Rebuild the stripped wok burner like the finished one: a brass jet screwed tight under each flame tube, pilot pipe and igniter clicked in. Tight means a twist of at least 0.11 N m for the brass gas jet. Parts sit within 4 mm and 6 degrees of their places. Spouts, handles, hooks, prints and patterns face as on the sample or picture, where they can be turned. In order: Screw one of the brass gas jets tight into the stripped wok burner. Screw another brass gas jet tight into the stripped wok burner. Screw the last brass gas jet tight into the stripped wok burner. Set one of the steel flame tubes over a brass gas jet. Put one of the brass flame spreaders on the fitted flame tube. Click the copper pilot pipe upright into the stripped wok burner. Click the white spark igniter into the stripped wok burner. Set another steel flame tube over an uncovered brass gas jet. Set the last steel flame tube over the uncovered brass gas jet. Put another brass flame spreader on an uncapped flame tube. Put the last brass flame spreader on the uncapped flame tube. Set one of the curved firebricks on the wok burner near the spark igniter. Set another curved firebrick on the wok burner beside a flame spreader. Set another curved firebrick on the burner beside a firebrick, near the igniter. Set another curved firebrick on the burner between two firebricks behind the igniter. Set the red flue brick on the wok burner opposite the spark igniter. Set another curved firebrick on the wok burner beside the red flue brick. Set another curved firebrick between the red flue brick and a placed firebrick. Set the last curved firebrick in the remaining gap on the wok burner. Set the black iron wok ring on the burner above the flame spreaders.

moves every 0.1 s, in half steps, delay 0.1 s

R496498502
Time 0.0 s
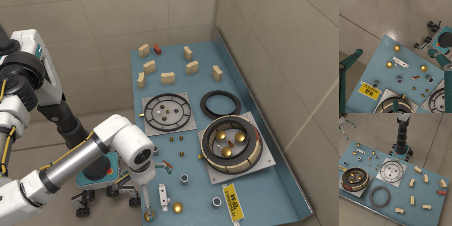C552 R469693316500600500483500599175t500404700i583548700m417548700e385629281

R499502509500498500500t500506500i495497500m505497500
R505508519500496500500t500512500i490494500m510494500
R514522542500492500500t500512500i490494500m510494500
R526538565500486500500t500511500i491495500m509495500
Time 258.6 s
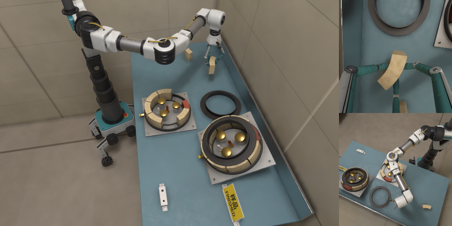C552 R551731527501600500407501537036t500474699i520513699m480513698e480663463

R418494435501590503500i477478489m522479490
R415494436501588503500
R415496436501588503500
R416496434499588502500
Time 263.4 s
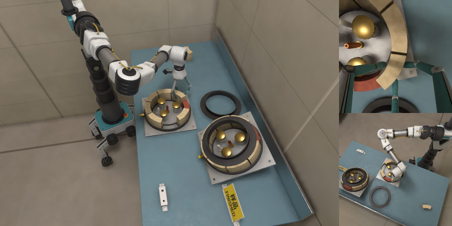C552 R502757488500600498560502580049t500466699i526514699m474514699e445662421

Rt500501500i502502501
R497490501t500502500
R497476501
R498450503i500501500
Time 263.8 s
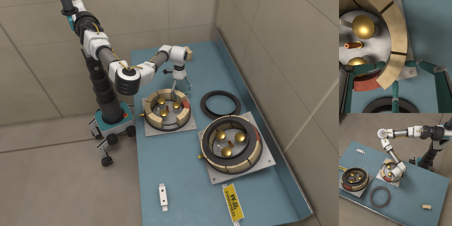C552 R502756488500600498560502580056t500465699i530517700m470517700e445662421

R497418505
R500414526500486500500
R507434561502460501500
R512464596502434501500t500494500i505503500m495503500e563510546
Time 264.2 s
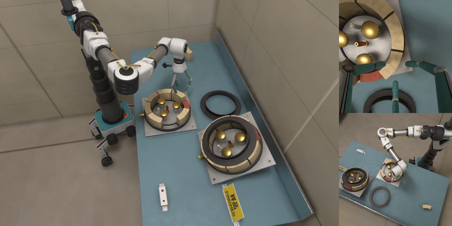C552 R503743492500600499553501585056t500465699i530517700m470517700e446661422

R518486616499420502500t500492500i507504500m493504500e579514562
R517492625500416500500i506503500e583516574
R516496627500414500500e582514581
R514498626502414501500e578516587
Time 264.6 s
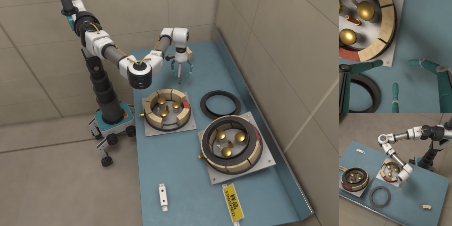C552 R506742513500600499507501600071t500458699i536521700m464521699e461663434

R517498625502414501500
R517498625502414501500
R515498624500414500500
R514496626501414498500
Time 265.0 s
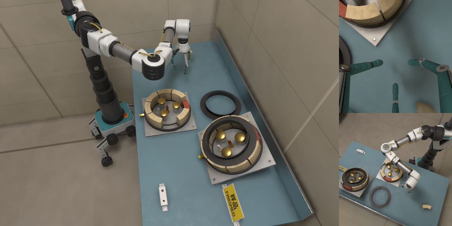C552 R510742534499600499456501590071t500458699i536521700m464521699e474666451

R516496627501414498500
R516496627503414499500e546504605
R517498625502414501500e541500609
R517498625501414498500
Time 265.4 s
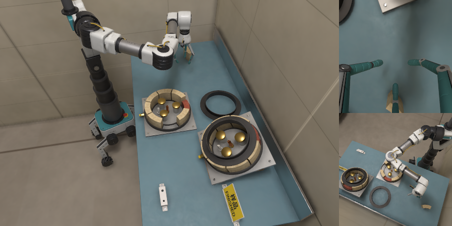C552 R513742556499600499417500556071t500458699i536521700m464521699e483667471

R517498625501414498500
R514496626501414498500
R515496624503414499500
R515498624503414499500
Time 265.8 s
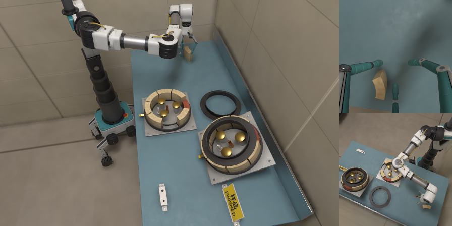C552 R516742575500600499401500514071t500458699i536521700m464521699e487667486

R516500623503414499500e502492619
R512514603501428498500e496502606
R508540571501450498500e493516573
R503556537501474498500
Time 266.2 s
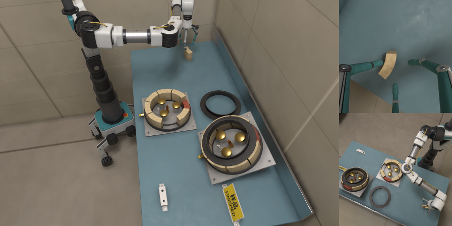C552 R520743595499600499405499467071t500458699i536521700m464521699e488667508

R501556514
R500538504
R497520501
hold
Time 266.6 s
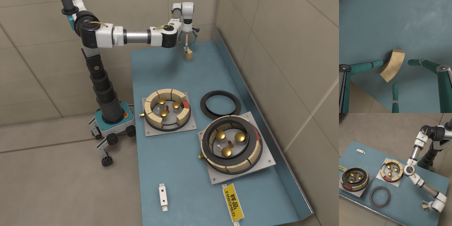C552 R520752598500600500408500460071t500458699i536521700m464521699e486672513

hold
hold
R498508499
R498518499501498498500t500503500i497499500m502499500
R498528499t500505500i495498500m504498500
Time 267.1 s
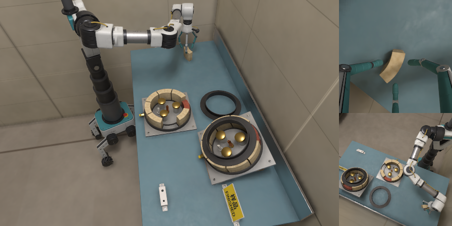C552 R520753598500600500408500460071t500458699i536521700m464521699e486672513

R498530499
R497524501t500505500i496497500m504498500
R497514501t500505500i496497500m504497500
R497504501498502499500t500505500i495497500m504497500
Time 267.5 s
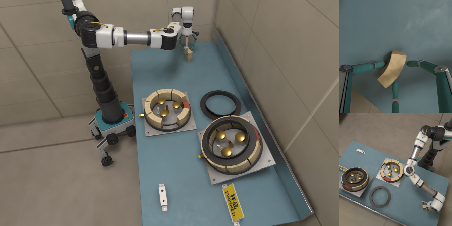C552 R520759598500600500409500460060t500464699i531518700m468519700e486675513

Rt500505500i495497500m504497500
Rt500505500i495497500m505498500
R497496501500498500500t500505500i495497500m505498500
Rt500505500i495497500m505498500
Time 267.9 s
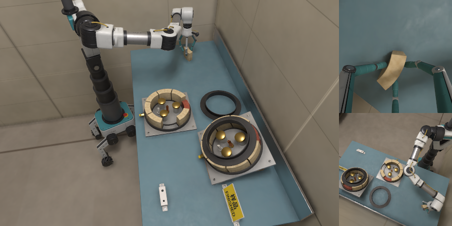C552 R520759598501600500408500460047t500470699i525514700m473515700e486675513

Rt500505500i495497500m504497500
Rt500499500i499500500m504497500
Rt500505499i493496498m506496498
R497498501t500515495i482489493m517490494
Rt500524493i472483489m526485490
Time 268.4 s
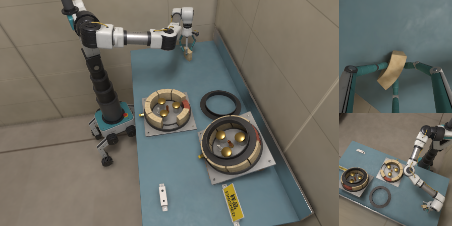C552 R520759598500600500409500459042t500471700i522513700m477513700e486675513

R497490501500502500500t500525492i472482488m528483489
R497476501500504500500i474481489
R497446501500508500500i476481489m525482489
R497412501500512500500i476480489m524482490
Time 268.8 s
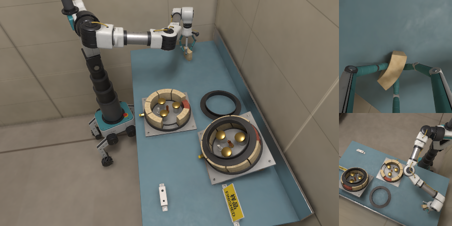C552 R520758598500600500408500461036t500474699i519513699m481514699e486674513

R495386490500520500500t500523493e509448482
R491376469500530500500e511438460
R486390449500546500500m523481490
R484420434500564500500
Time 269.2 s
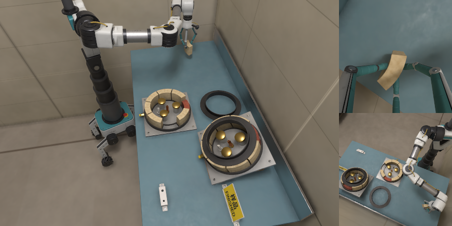C552 R520739595500600500403500474036t500474699i519512699m481513699e488664507

R483452424500578500500
R482474414499586502500i476479489m523481490
R480484406499588502500
R477492399499588502500e488500401
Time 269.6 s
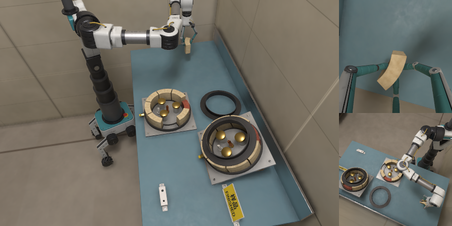C552 R517731582500600500402500519036t500473699i519512699m480513699e488663492

R477494397500588500500e483500398
R477496397500590500500i477479489m522480490e478498398
R477498397500590500500e475500403
R477498397499590502500e469500401
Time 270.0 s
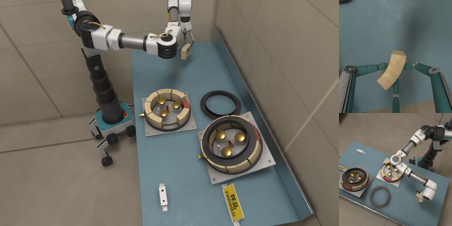C552 R514731566501600501421500561036t500473699i519512699m480513699e485663478

R478496398499588502500e466498406
R477494397499588502500i478479489m522480490
R477496397499588502500
R477496397499588502500
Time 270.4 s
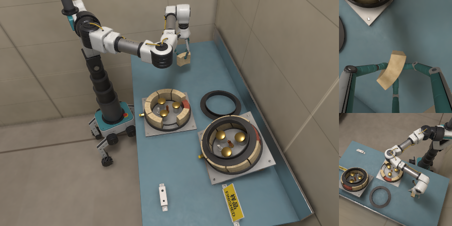C552 R511731548500600501464500593036t500473699i519512699m480512699e479662461

R477496397500588500500i479479490m521481490
R477496397498588499500
R477496397498590499500
R477496397499590502500
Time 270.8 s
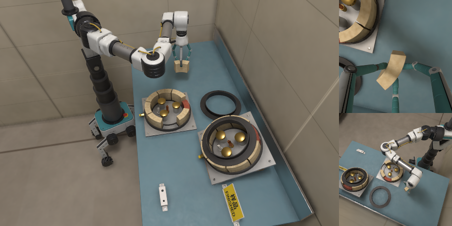C552 R507731529501600501516499599036t500472699i519511699m480512698e470662445

R478496398499588502500
R478496398499588502500t500525492i479479490m520480491
R478496398499588502500
R477496397500588500500
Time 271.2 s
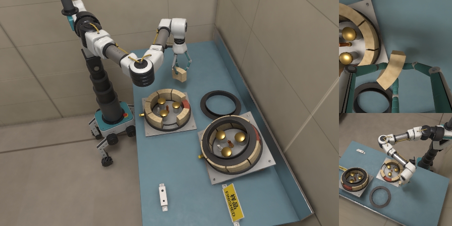C552 R503731509500600500569500572036t500472699i519511699m480511698e455660428

R478494395498588499500
R477494397498588499500i480479490m519481491
R477496397499588502500
R477496397500588500500
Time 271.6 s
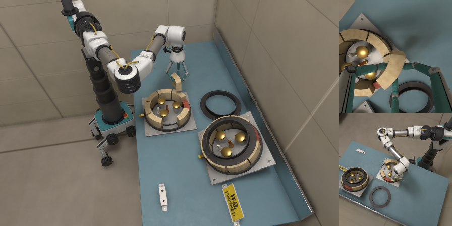C552 R499731490500600500596500527036t500472699i519510699m480511698e440658418

R477496397500588500500
R477494397498588499500t500526492i481479490e415492459
R478496398500588500500e415492467
R478496398500588500500e419496472
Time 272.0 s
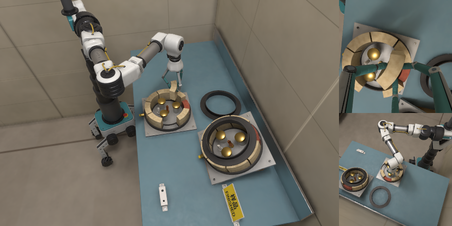C552 R496731474500600500598500481036t500471699i519510699m480511698e428655412

R477498397499588502500
R477494397497588501500i481479491m518481492
R477496392498588499500
R475500384498588499500
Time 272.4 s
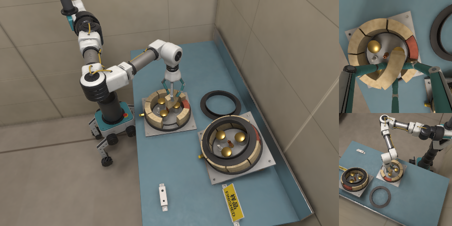C552 R493731456500600500575500434036t500471699i519510699m480511698e415654408

R476504389498586499500
R478510409500580500500e446494493
R486514438500562500500e465504495
R491520464500540500500i482479491m517480492e480502497
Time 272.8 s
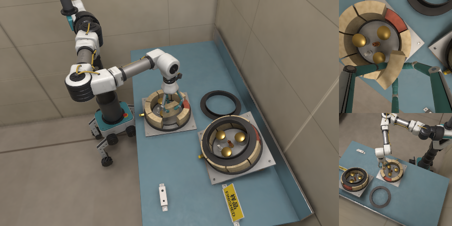C552 R489733436500600500527500404036t500471699i519510699m480511698e401652405

R494516482498520499500e496500500
hold
hold
hold
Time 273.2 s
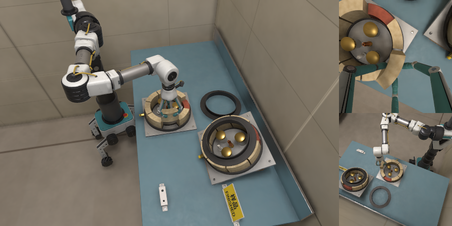C552 R488736432500600500514500401036t500471699i520509699m480510698e400652405

hold
Rt500527492i483479491m516481492
hold
R498496503
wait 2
R499496502
hold
Ri483479492m515480492
hold
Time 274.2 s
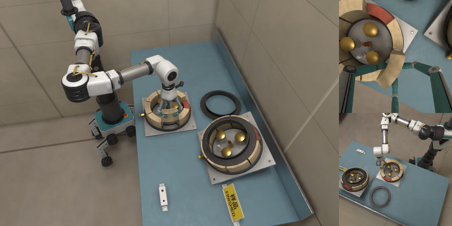C552 R488736432500600499514499401036t500471699i520509699m480510698e400652405

R497500501503502499500
R498508499504504500500
R497524498504504500500
R498542499
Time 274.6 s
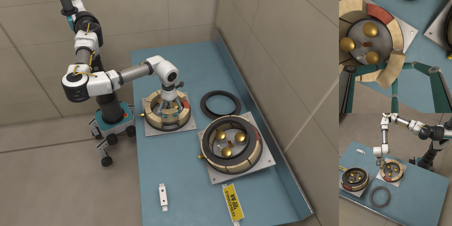C552 R488737432500600501513501401036t500471699i519509699m479510698e400652405

R497556501
R499560502
R497560501e513508501
R497558501
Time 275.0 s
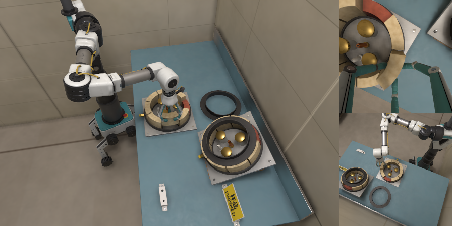C552 R488747432500600502513502401036t500471699i519509699m479510698e402652406

R497548501
R498536503
R499520502
R496508502
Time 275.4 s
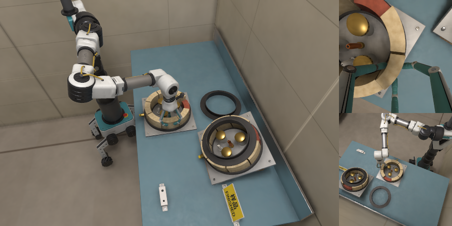C552 R488755432500600502513502401036t500471699i519509699m479510698e404653406

hold
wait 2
Rt500521494i486487494m513487495
R499498502t500507499i496495499m504495499
Rt500499500i501500500m499500500
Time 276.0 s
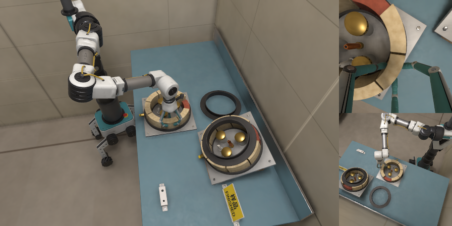C552 R488757432500600502513502401040t500469699i520510699m478511699e404653406

Rt500499500i501500500m499500500
Rt500499500i502501500m498501500
Rt500499500i502501500m498501500
Rt500495500i507504500m493504500
Rt500494500i509506500m493505500
Rt500496500i507505500
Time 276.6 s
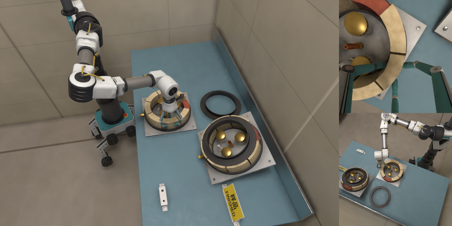C552 R488757432500600502513502401049t500465699i525513699m474513699e404653406

R497494501t500501500
R497484501t500503500
R499468502
R504438505
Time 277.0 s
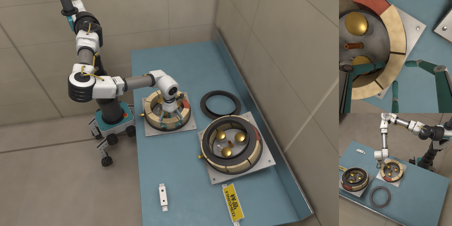C552 R488755432500600502513502401056t500465699i530517699m470516699e404652406

R514418511t500497500i503502500m497503500e498504499
R549428530500502500500t500491500i508505500m492505500e544514506
R588458552t500486500i512508500m488508500e591518516
R618484568t500483500i515509500m485509500e632520529
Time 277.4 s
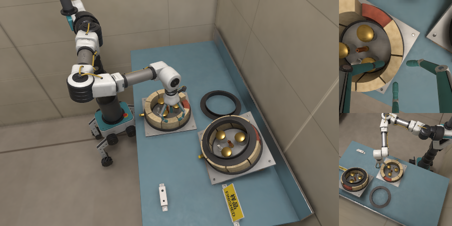C552 R495743436501600502512502401073t500457699i537521699m463521699e409654406

R627496576499502502500t500483500i515509500m484509500e640522539
R631496578498504499500t500483500i516509500m484509500e638522550
R627496576t500483500i515509500m485509500
R627496576498504499500t500483500i516509500m485509500
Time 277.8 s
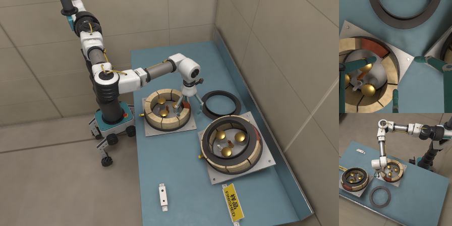C552 R515743447499600502510502401113t500437699i554531699m446531699e427657412

R627496576t500484500i514508500m486508500
R627496576498502499500t500490500
R627498576499502497500
R627496576498504496500
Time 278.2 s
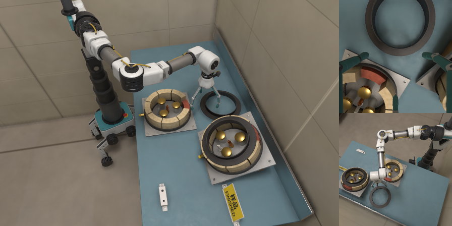C552 R541743461499600501509501400149t500419699i570541700m430541699e455661429

R624498573e612512620
R613504569
R596510558498502499500
R561518538
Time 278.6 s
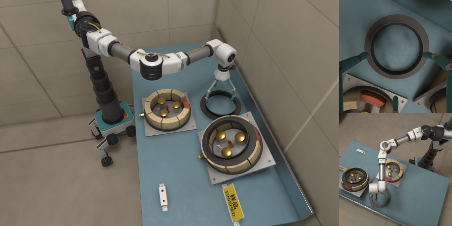C552 R560744472499600501507501400150t500419699i570541700m430541699e469662444

R530524520
R507520504
hold
R497500501
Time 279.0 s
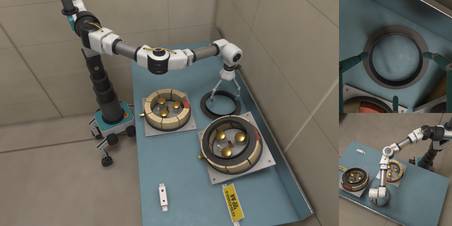C552 R566748475499600500506500400150t500419699i570541700m430541699e476665455

hold
hold
hold
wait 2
R494496499
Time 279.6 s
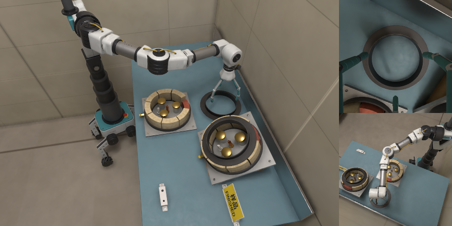C552 R566748475500600500506500400150t500419699i570541700m430541699e476665455

hold
R494496499
hold
hold
Rt500497500i502501500m498501500
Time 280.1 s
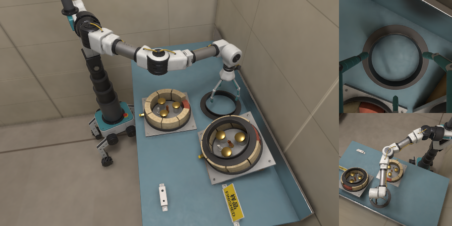C552 R566748475500600500506500400150t500419699i570541700m430541699e476665454

Rt500486496i512507496m488507496
Rt500472490i525514490m475514490
Rt500464486i532518485m468518485
Rt500471487i526515486m474515486
hold
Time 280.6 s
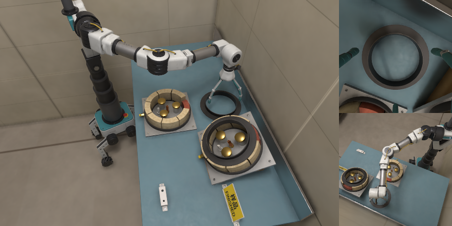C552 R566748475500600500506500400175t500391690i593554691m406554691e476665454

Rt500495497
hold
hold
R495504501t500507503i494497503m506497503
R496510502t500513507i489494507m511494507
